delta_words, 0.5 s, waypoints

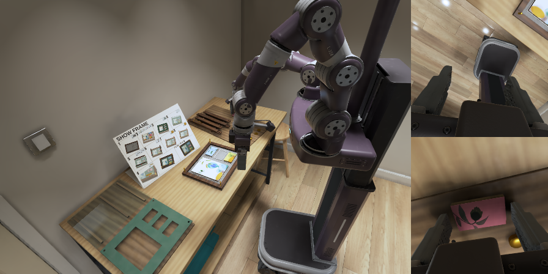R 155 838 1364, 0 100 0, 70 0 -71, 88. L 83 549 590, -2 100 0, 18 0 98, 78. Base. Camera 870, -6 60 80, 100 9 0

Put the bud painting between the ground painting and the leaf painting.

R right 1 down 7 tipleft 1 close 19 L right 0 B500500500
